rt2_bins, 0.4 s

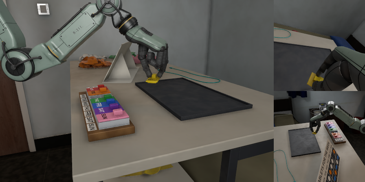R 649 -101 92, 9 15 -99, 88 -48 1, 7, tips 19 38 149, 21 74 150, 8 54 76, -14 51 68. Base. Camera 448 -745 230, 20 94 -29, 98 -22 -3

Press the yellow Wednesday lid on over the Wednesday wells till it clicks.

0 86 119 138 129 127 73 255 128 128 128 128 128 128 128 128 128 128 128 128 128 128 128
